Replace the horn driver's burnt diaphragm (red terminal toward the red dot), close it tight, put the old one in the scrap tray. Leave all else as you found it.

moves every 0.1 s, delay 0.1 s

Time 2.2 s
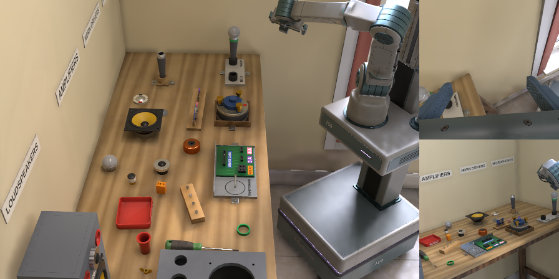C541 R569729681517564575591519463110e625675582

hold
B503500504
B511500515
B522501531
B532501547
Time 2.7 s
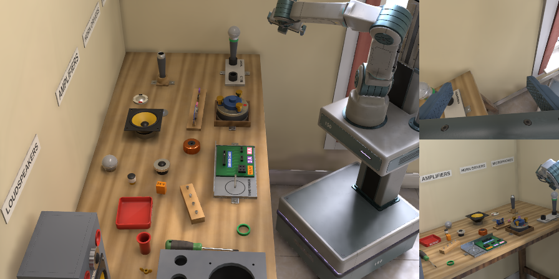C541 R566729678515564575592519465110e625675581

R499500498 B540502559
B547503567
B552504573
B553504574
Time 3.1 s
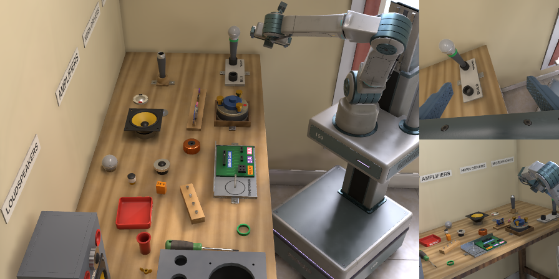C541 R546729651502564577596519482110e622675568

B552504573
B549503568
B544503560
B536502550
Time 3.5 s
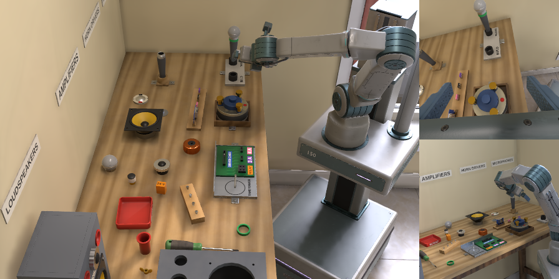C541 R528729615486564575598519502110e620675549

B526501537
B516501521
R500500502
hold
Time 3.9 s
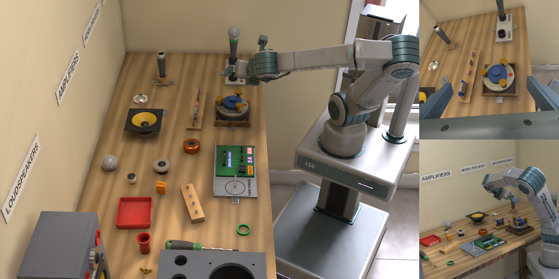C541 R523729597478564574597519512110e621675538

hold
hold
hold
hold
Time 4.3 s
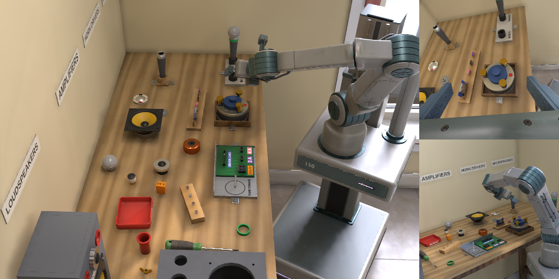C541 R523729598479564574597519512110e621675538

B500500500
R500499501
R499497503501500501500
R496494508502499503500e501498503
R494491512503499505500e501496506
R493487517503499506500e502495508
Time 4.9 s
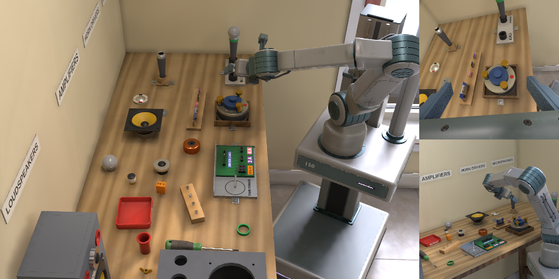C541 R523728599477563575597521512110e621675539

R491484521504498508500e502495509
R489481525505497509500e503494511
R488480527506496510500e503493512
R486479528506494511500e503493514
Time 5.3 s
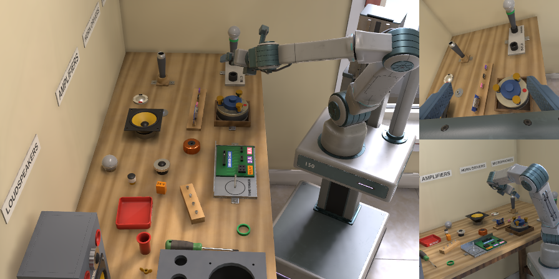C541 R519722608468556577594531516110e622673543

R485479529506493511500e503492515
R484480529505491511500e502492517
R482482526505489510500e502491519
R480486522504487508500e501491521
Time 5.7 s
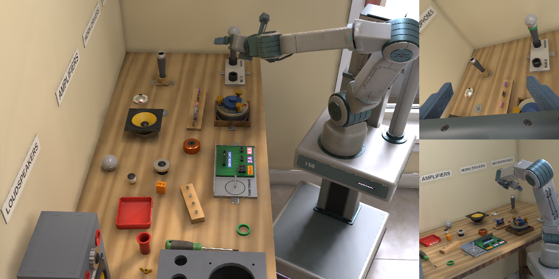C541 R512713620453543577586543528110e623669550

R477490516503484506500e499491522
R475494509502481504500e498491523
R473499501502478501500e496492524
R470505492502475497500e494492525
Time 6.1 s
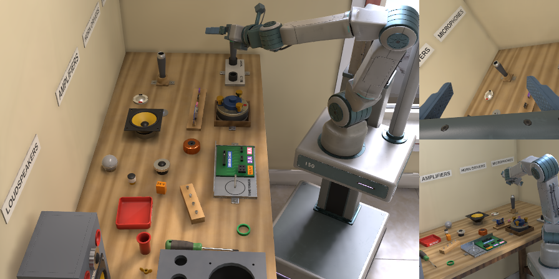C541 R503709626433535565573549548110e622665560

R469509483503473494500e492492527
R471513475504471491500
R475518468504469488500e488494527
R479522465505467486500e486495527
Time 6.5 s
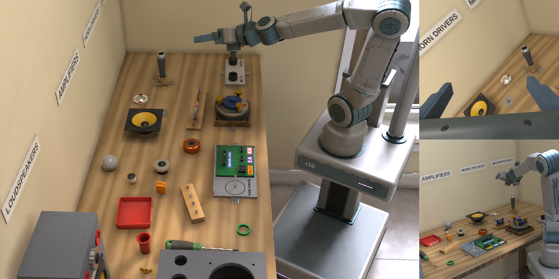C541 R490713620416540537552542574110e619662571

R487528465506468484500e484496528
R494531468506469483500e482496527
R502534473506471481500e481497525
R508535481506474480500e479499524
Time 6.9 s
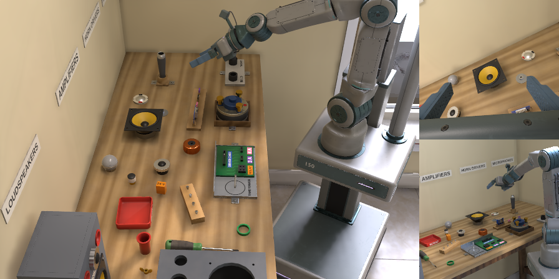C541 R485724605418558501520527594110e612660582

R513536490506477478500
R516534499506481478500
R518531508505486478500
R519527515505490478500
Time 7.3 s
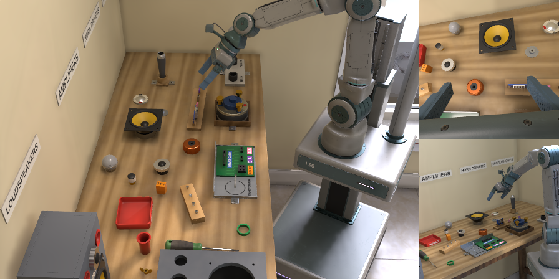C541 R490739601443580483493517598110e603660592

R519524522506493479500
R517520526506497480500
R516516528506500481500e479506512
R515513529507502483500
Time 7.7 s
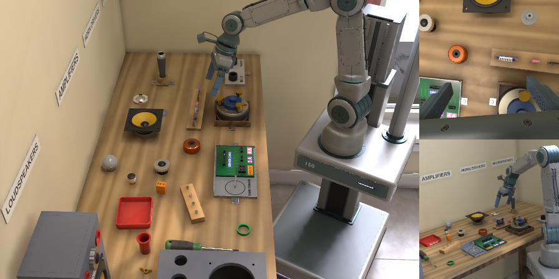C541 R497749609471595485487512598110e595661600

R513510526507502486500
R511507524507503488500
R509505520506503490500
R506503515504503492500
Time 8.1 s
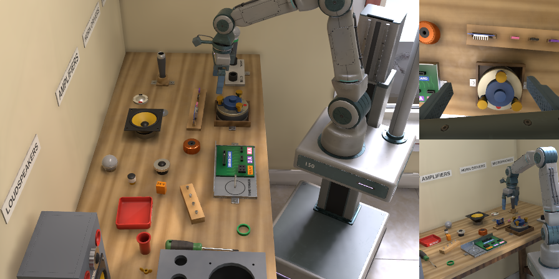C541 R503753620492600495492504600110e588663603

R504502510503502495500
R502501506
hold
hold
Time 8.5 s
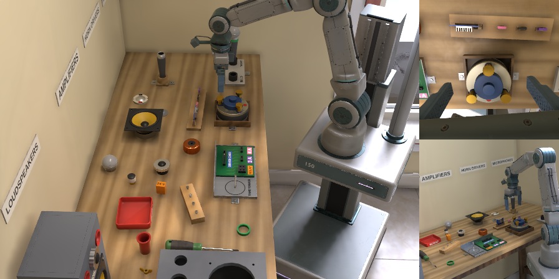C541 R505754625500600500495500600110e585664604

hold
R500503499500502500460
R500506499500504500460
R500512499500504500460
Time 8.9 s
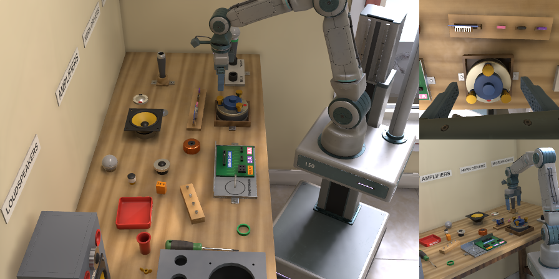C541 R505755625500600500497500600077e585664604

R500517500500502500465
R500516500
R500510500
R500504499
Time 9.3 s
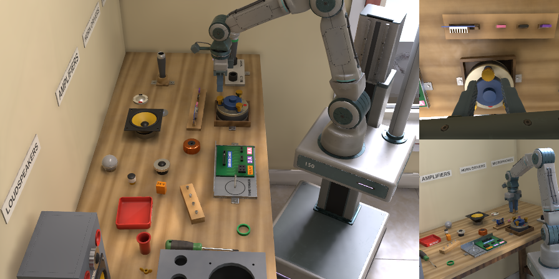C541 R505761625500600500500500600035e583665605

hold
R500500500
hold
R500501500
R500505500
R501511499
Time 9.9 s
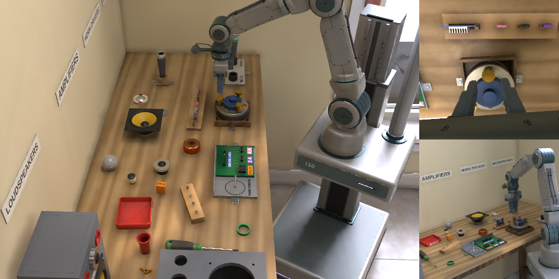C541 R505762625500600500500500600035e582665606

R501519499
R501525499
R501523500
R501515500
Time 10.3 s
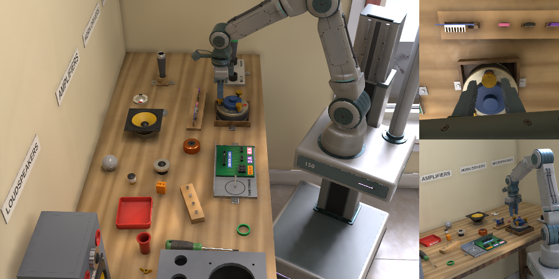C541 R505769625500600500500500600035e580666607

R501507499
hold
hold
hold
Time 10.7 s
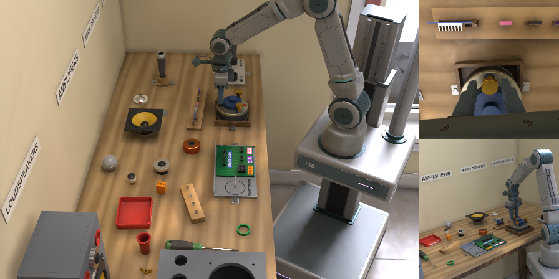C541 R506773625500600500500500600035e578667607

R499500500500500500465
hold
hold
hold
R500500500500491500500
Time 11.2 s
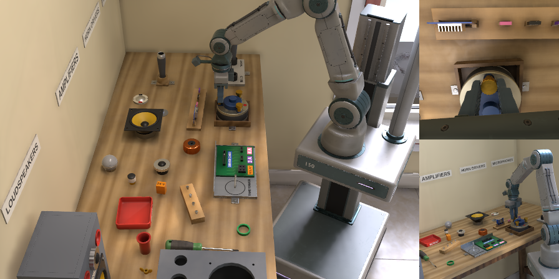C541 R506773625500600500500500600024e578667607

R500500500500477500500e502500507
R500500500500463500500
R500500500500452500500
R499500500501447500500
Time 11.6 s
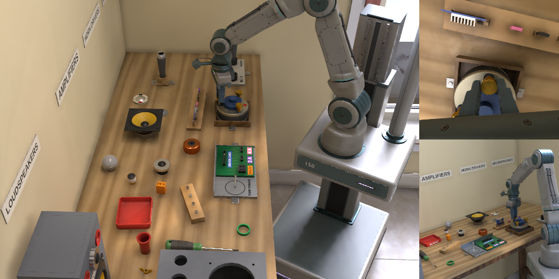C541 R506773625500600500470500595024e579667609

R499500501501446500500e502502511
R499500501501445500500
R499500500500445500500
R499500500501445500500
